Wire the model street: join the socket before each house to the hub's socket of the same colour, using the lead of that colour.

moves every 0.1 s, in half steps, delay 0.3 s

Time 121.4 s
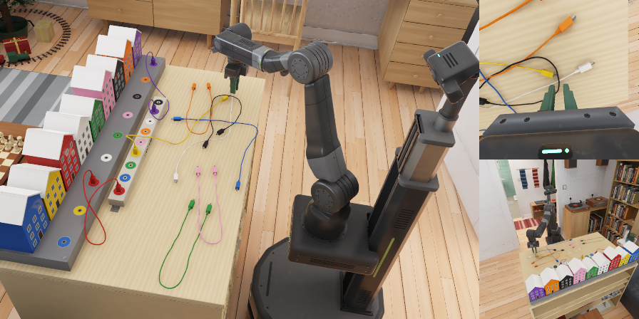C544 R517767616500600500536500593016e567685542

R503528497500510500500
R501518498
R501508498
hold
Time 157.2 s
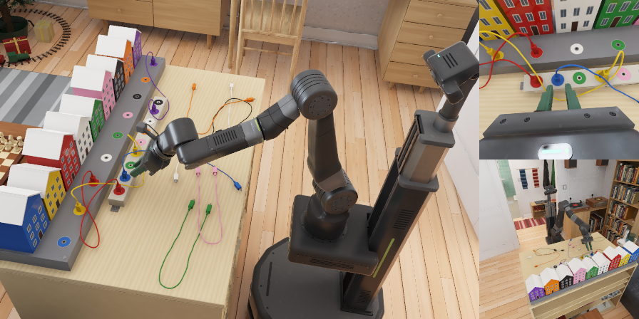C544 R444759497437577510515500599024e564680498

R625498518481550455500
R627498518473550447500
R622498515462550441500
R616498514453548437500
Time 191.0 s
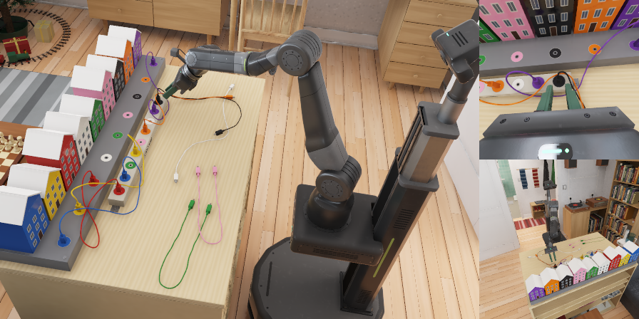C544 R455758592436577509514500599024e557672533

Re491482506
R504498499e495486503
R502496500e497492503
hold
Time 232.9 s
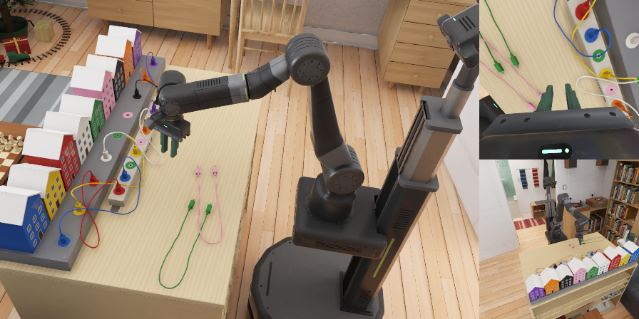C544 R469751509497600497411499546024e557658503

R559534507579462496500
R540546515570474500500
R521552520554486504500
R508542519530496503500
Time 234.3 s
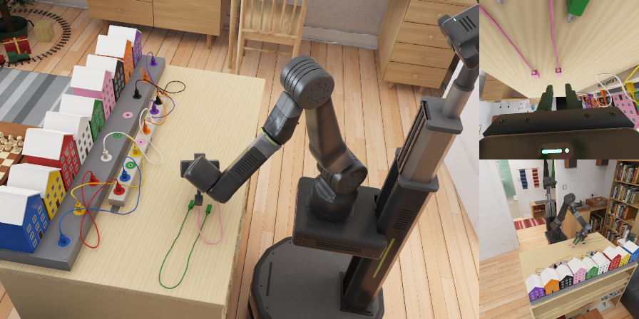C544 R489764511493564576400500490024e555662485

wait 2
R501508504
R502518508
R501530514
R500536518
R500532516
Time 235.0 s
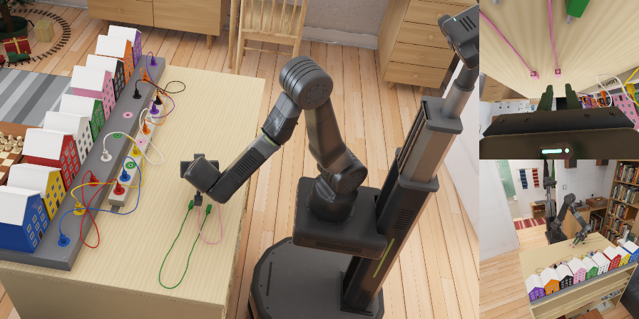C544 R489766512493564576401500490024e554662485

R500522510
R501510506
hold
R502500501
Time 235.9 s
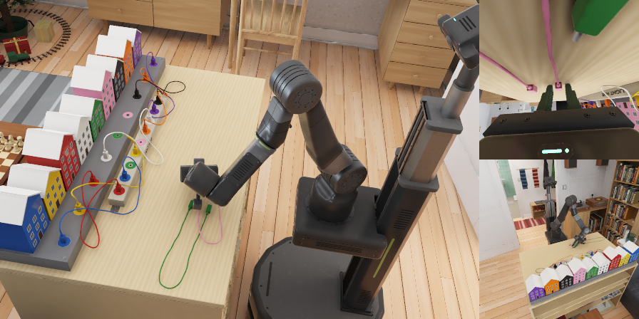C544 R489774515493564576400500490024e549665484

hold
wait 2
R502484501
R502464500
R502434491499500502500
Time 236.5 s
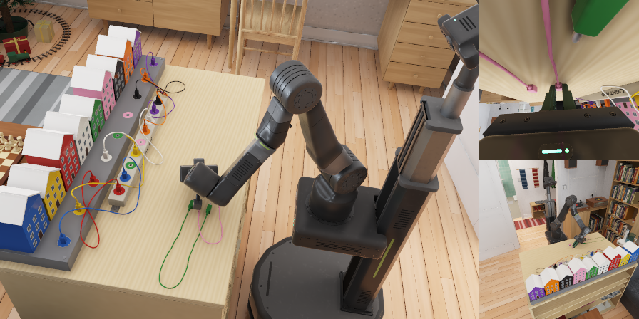C544 R489774515493564576400500490012e549665484

R504410481499500506500
R505390468499504513500
R507382457496506519500
R506382447493508530500
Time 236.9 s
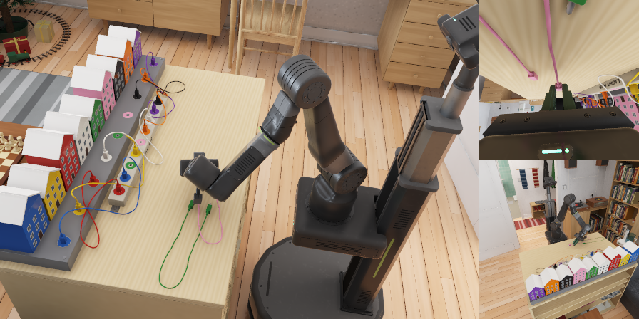C544 R489764514492565576400499490012e553662486

R509384440489512540500
R507388435484514547500
R508392430479516552500
R508394428474520555500
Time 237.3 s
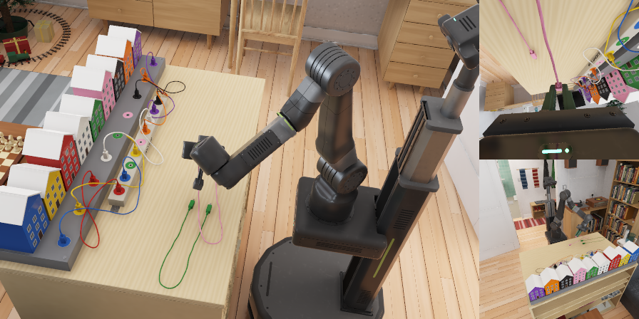C544 R490739504484565574402481495012e570655490

R508396426469520554500
R505398423465520551500
R499408433460522550500
R477448483457522547500
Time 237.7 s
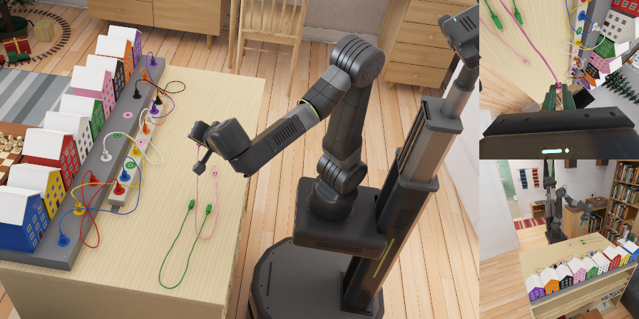C544 R492716488467568566417446514012e584651495

R454496541455522543500
R447538582452522540500
R452564595451522536500
R458576600450524530500
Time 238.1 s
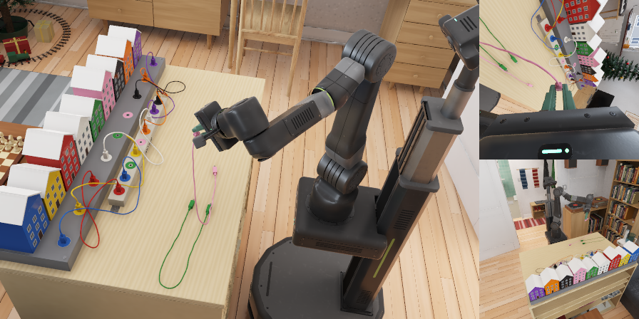C544 R489701480452570552444429544012e591649499

R460578600447524527500
R460580600446524523500
R460578600445526519500
R455580599448526514500
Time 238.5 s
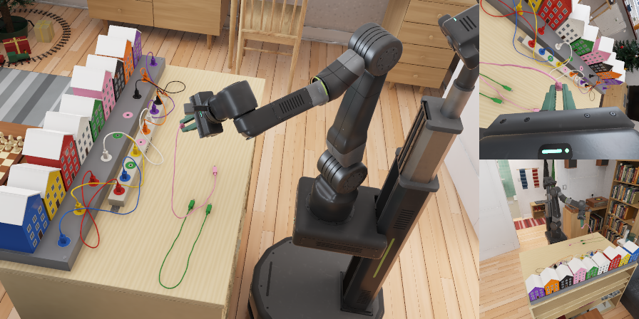C544 R478714499441573535472441576012e596649505

R452580593451524511500
R444584587458520506500
R436586578466518504500
R427588566474514502500
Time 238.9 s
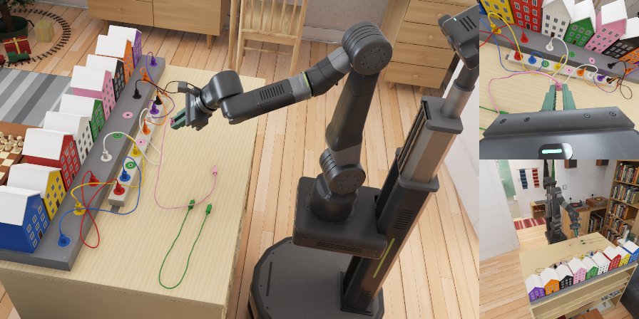C544 R469731519436575516494474596012e592649506

R422584551482508500500
R424576534492504500500
R433564522498502500500
R455542508
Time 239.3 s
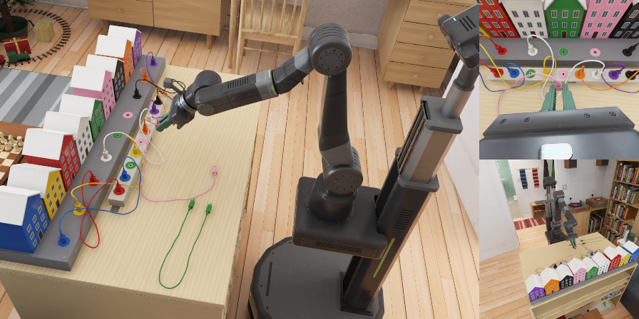C544 R454749535436576506506497600012e570653509

R476520503
R492506500
hold
hold
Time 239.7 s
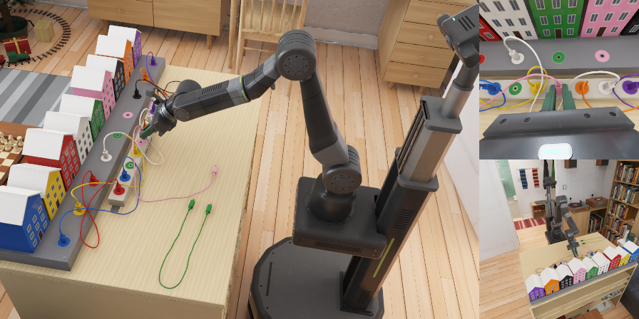C544 R442761539436577505507500600012e551661513

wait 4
R501498498
hold
hold
hold
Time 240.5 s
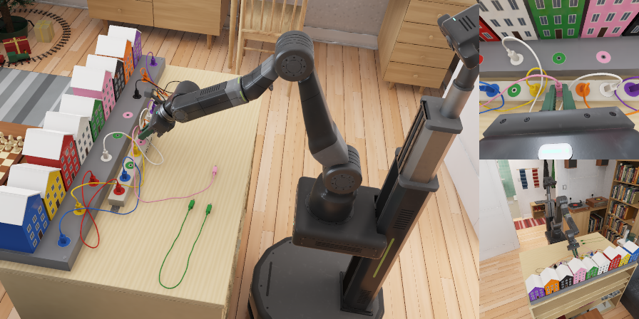C544 R441762539436577505507500600012e550662513

R502502500
R502506500
R502510500
R502512500
R502516500
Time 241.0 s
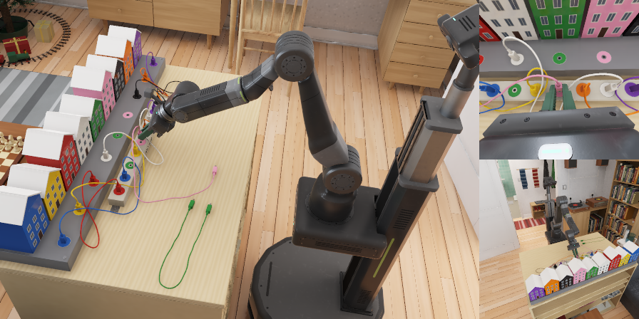C544 R441762538436577505507500600012e549662513

R502520500
R502524500
R502530500
R502524500
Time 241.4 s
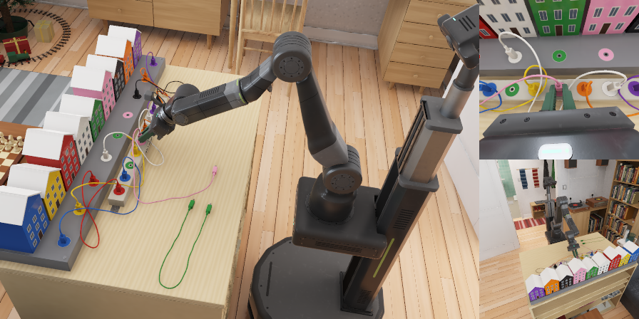C544 R441765538436576505507500600012e548663513

R502520500499500496500
R502510500
R502498500
R502496500
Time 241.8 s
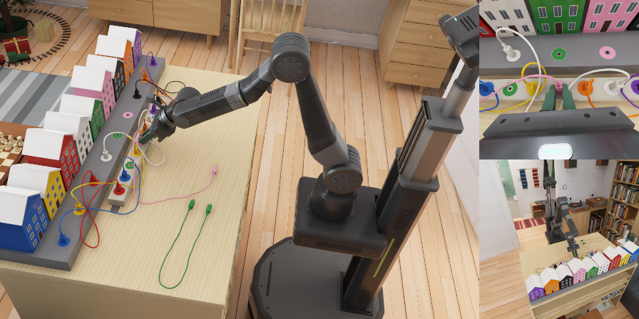C544 R441766538434575505507500600012e547663513

hold
hold
hold
R502496500500500500512
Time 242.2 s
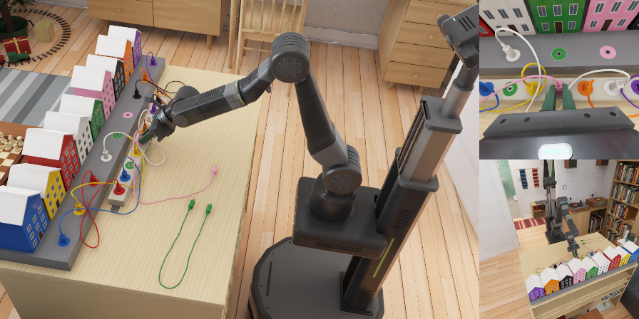C544 R441766538436577505507500600012e547663513

hold
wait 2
R504498499
R512490499
R524476497
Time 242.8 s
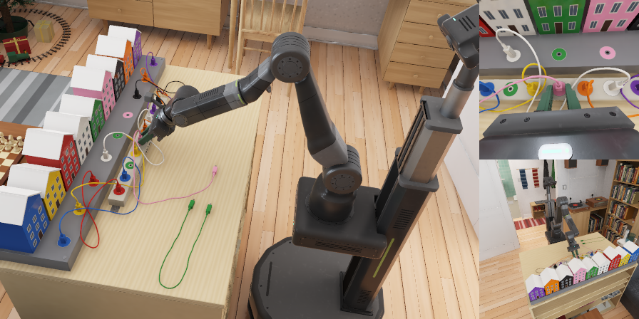C544 R441766538436577505507500600024e547663513

R549460489500494498500
R572452481501484494500
R586462472503464485500
R589478461502442475500
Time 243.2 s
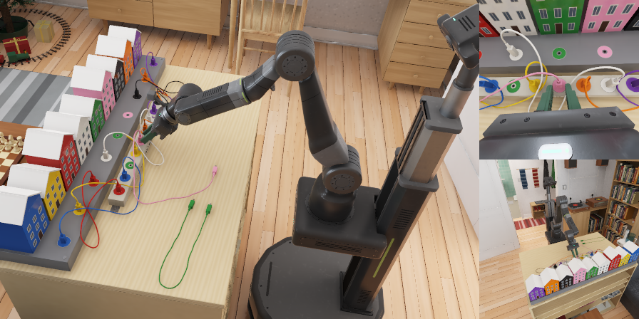C544 R444763538436577504507500600024e550661513

R586490455506428466500
R584494456513422460500
R581498459525422455500
R577498460532424453500
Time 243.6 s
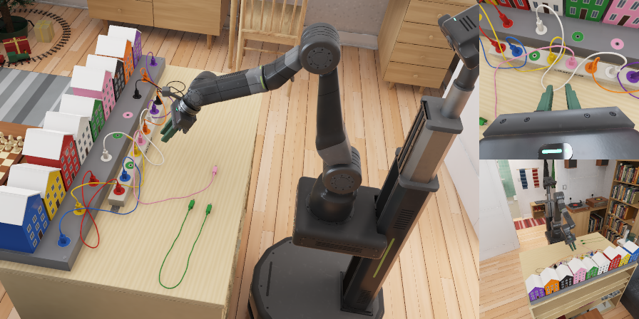C544 R462756531448584488476499597024e565655513

R573498460543428453500
R570498463552432457500
R568498464561438461500
R564500467567442468500
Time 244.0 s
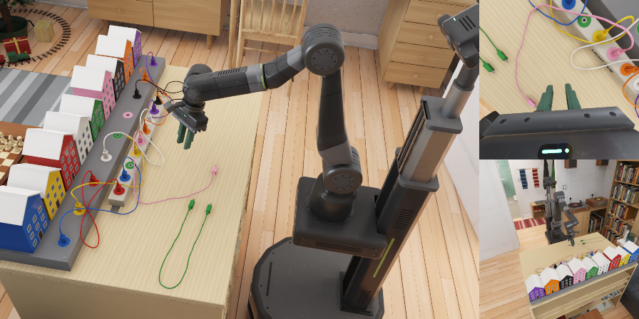C544 R478755522486598487427499569024e567654511

R563508469574452473500
R562516473579462478500
R552528484572476483500
R537540500559488488500
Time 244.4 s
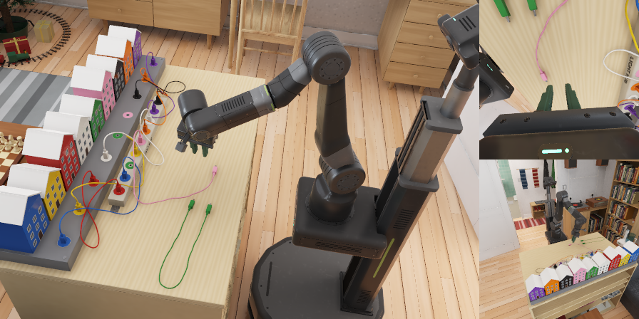C544 R492755515509594532404499530024e567654501

R520538508537494493500
R508526508516498498500
R504510507
hold
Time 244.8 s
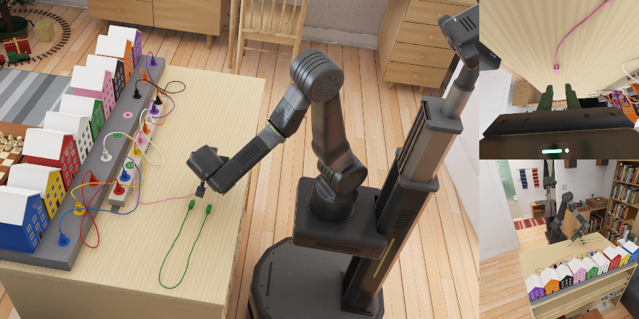C544 R502762512510567574401500514024e560659488

R502500501
hold
hold
hold
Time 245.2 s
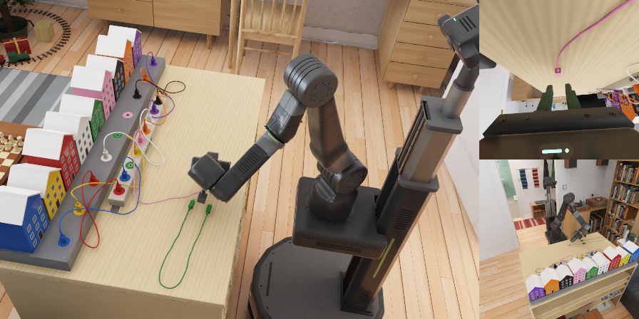C544 R502765513510564576401499513024e557661485

hold
hold
R500500502
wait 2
R501506506
R502516510
R503528514500498500500
R504538518
R504534516
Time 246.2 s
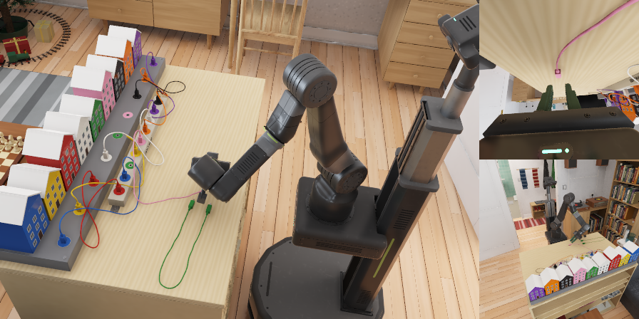C544 R502766514510564576401500514024e556661485

R502522510
R501510506
hold
hold
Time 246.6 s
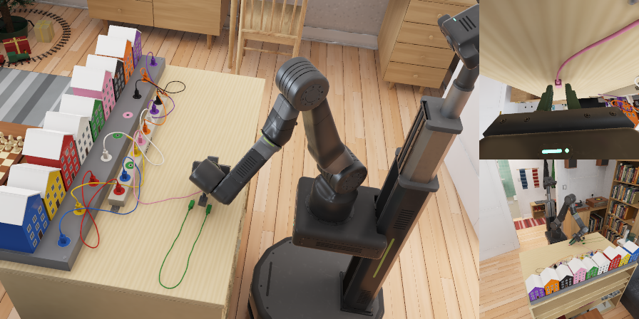C544 R502773517510564576401500513024e552663485

R502498500500500500476
hold
hold
hold
hold
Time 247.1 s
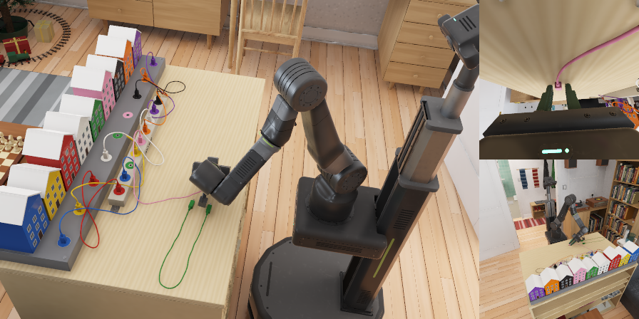C544 R502773517510564576401500513024e551664485

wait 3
R502484501
R501466504
R494436512500500502500
R487410522500500508500
R477392534501504520500
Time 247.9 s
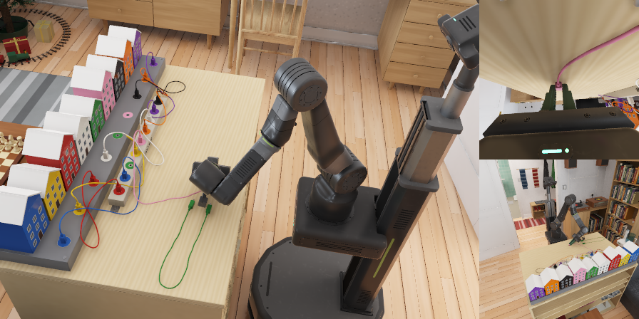C544 R502772517510564576401500513012e552663485

R471386544500508535500
R466384549495512550500
R465384551492514563500
R463388554484518573500
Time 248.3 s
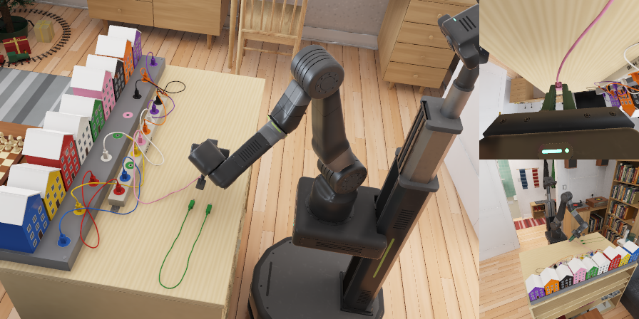C544 R499755521506565576401493514012e563657492

R461392554477520577500
R454396558468522575500
R443406563461522571500
R426436569454524566500
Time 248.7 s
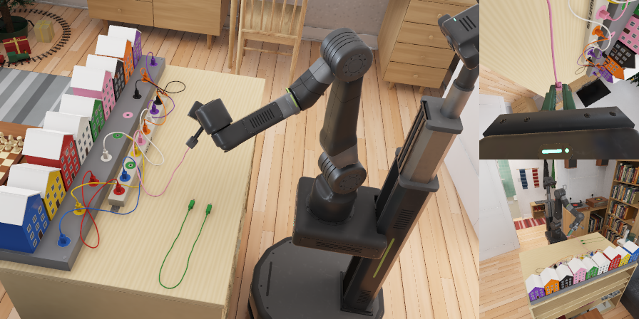C544 R492731532484568571416453526012e581650502

R410470570448526559500
R398516565442526552500
R398552555439526547500
R404578545435528540500
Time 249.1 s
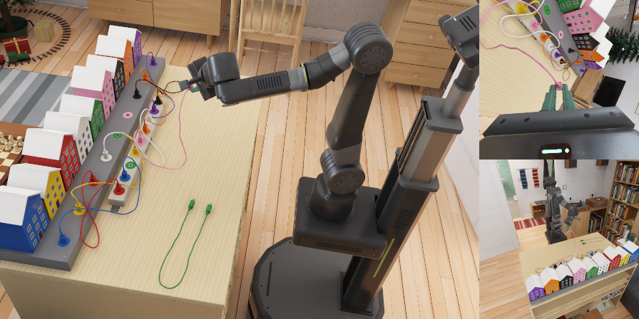C544 R480712545458571556455430555012e592649507

R409590540433528532500
R412596535436524523500
R413598531444522515500
R414600526457518508500
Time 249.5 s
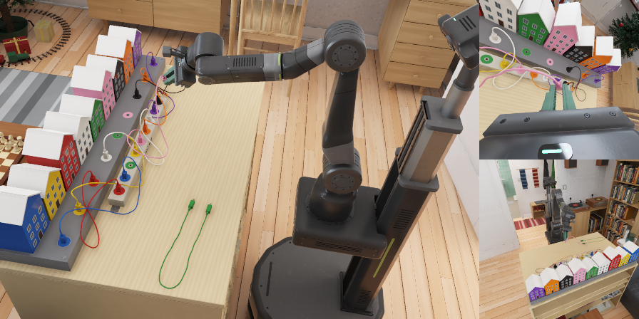C544 R458720557442574534491453588012e577651511

R419600523468512503500
R430592516482506502500
R445578511
R464554504
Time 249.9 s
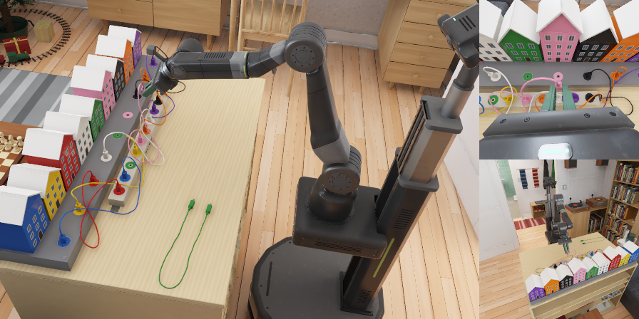C544 R439740565437576514511492599012e554660520

R482530500
R494510499
hold
hold
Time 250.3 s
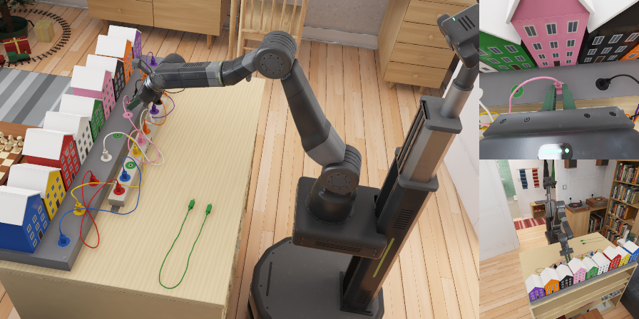C544 R427756568436577509514500599012e539670525

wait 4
R501498498
hold
hold
hold
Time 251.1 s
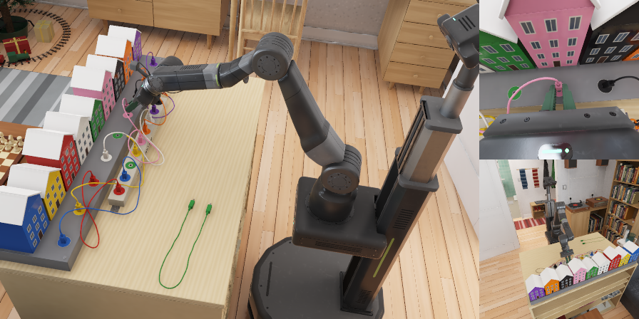C544 R426758568436576509514500599012e538671525

R501504498
R501508498
R501510498
R502510500
R502514500
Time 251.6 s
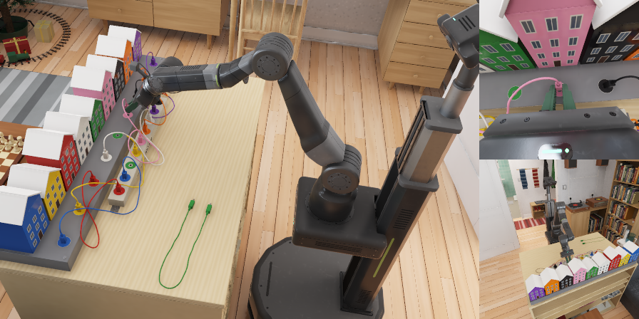C544 R426759568436577509514500599012e538671525

R502520500
R502528500
R501534498
R501532498
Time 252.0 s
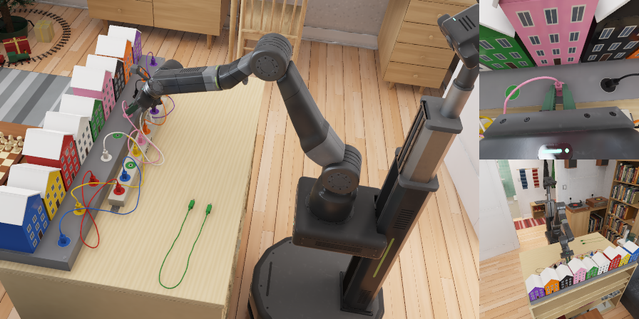C544 R426761568436576510514499599012e537672525

R500528498
R501510498
R501498498
R501496498
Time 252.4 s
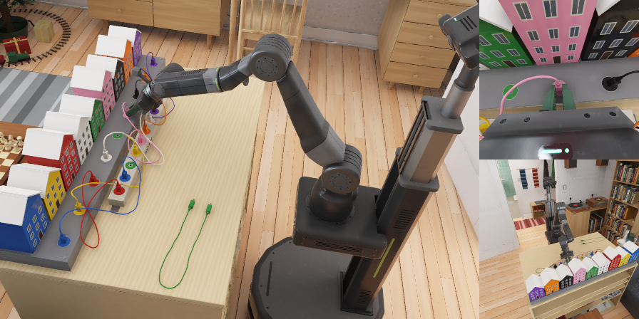C544 R426762568434575510514499599012e536672526

R501496498498500499500
hold
hold
R501496498500500500512
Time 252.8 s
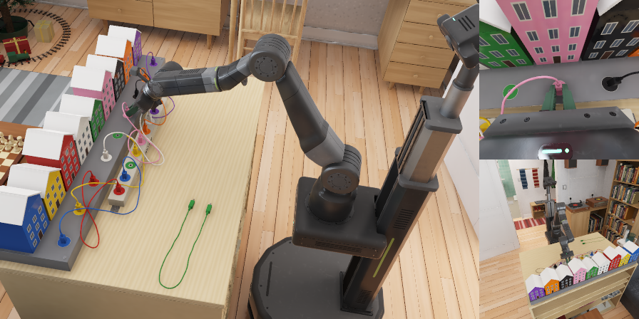C544 R426762568436577509514500599012e536672526

hold
hold
R502498500
R504498499
R510490500
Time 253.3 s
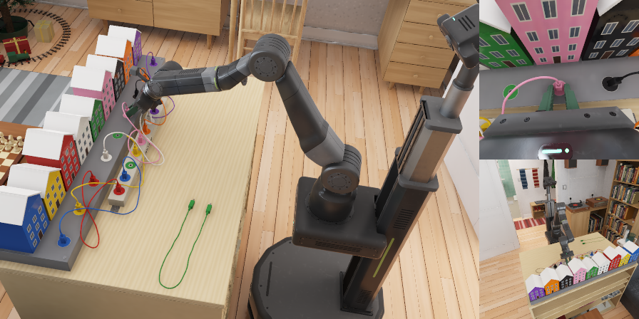C544 R426762567437577509514500599024e536672526

R519476495
R539456489500498500500
R557442479500496500500
R570440455500490498500
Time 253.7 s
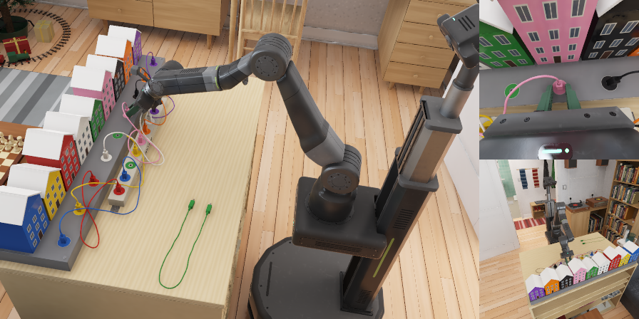C544 R427761567437577509514500599024e537672525

R574452429500480492500
R567470408501468487500
R560486396500456482500
R556496388501450477500
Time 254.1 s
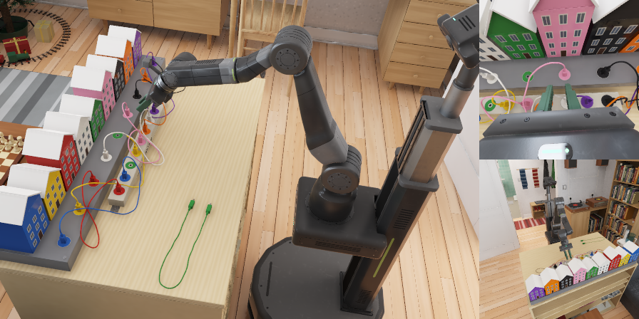C544 R439750560437577506509500600024e549663522

R556498386506444472500
R556498386511442467500
R554498389514442464500
R554498389522444462500
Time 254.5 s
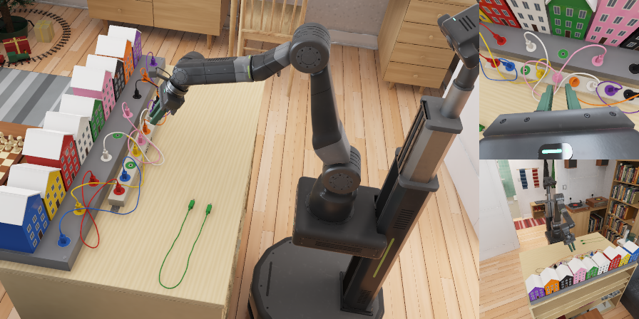C544 R452747539449585489477499597024e560657516

R554498389527444459500
R554498387535444457500
R552498389544444459500
R552498389553444461500
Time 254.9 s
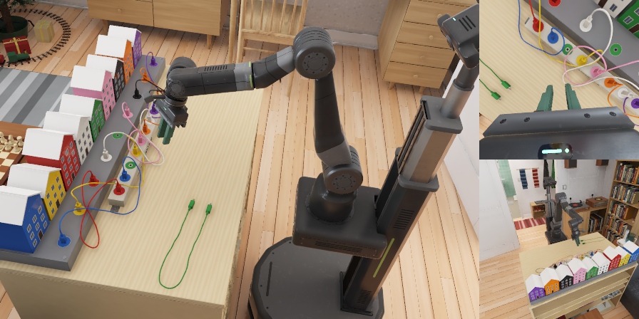C544 R463747515479597486440499580024e561656509

R553498391557446464500
R556510395566454466500
R556526405571464471500
R547556438568474476500
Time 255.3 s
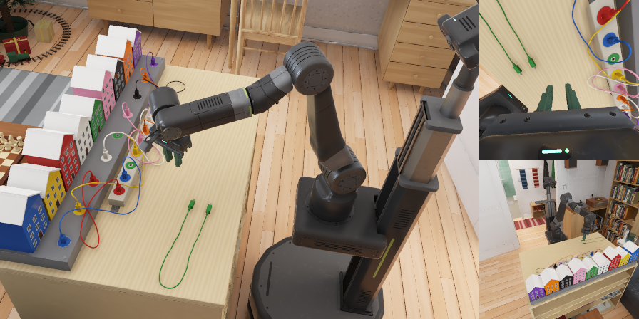C544 R474746492509598518412499548024e556659495

R536578477559484482500
R520574506537494489500
R510552516516498496500
R508526515504500499500
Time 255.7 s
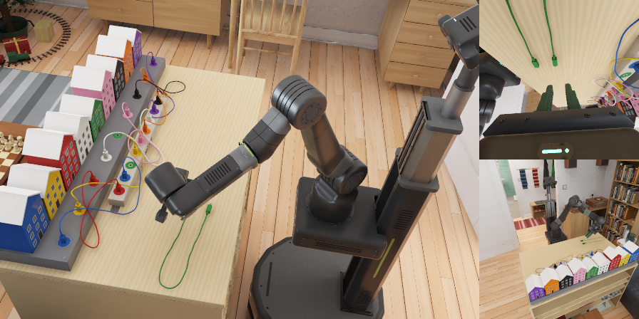C544 R484754475517574566403500525024e550668473

R504510507
R502504501
hold
hold
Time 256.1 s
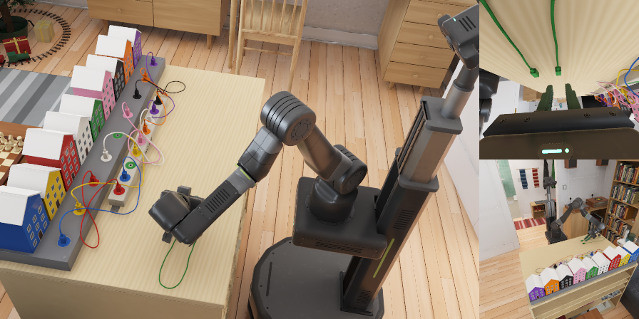C544 R486764477518564575403500523024e544675466

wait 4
R503498503
hold
R501498504
hold
hold
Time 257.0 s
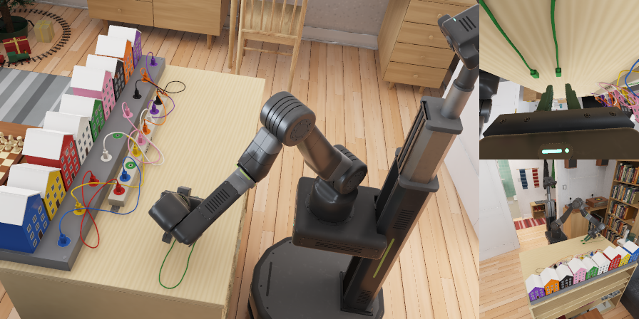C544 R486765477518564574403500523024e544675466

R503506503
R503516505500502500500
R502530510500504500500
R503538514500504500500
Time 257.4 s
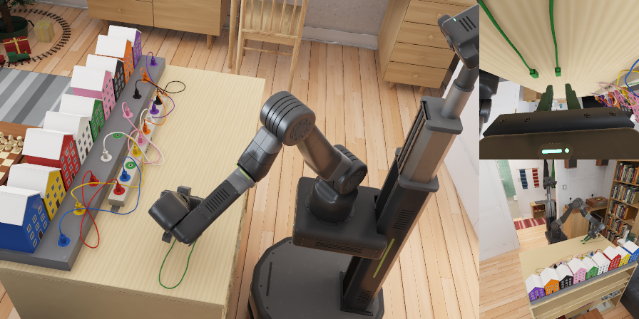C544 R486765477518564574403500523024e544675466

R503532514
R505522511
hold
R503502503
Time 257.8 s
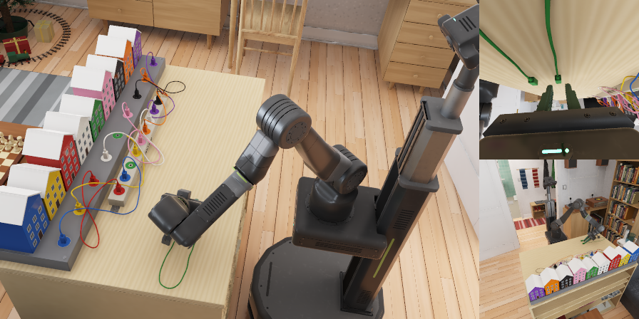C544 R486770479520564574403500525024e541677465

hold
R502498501500502502476
hold
R500498502500500500500
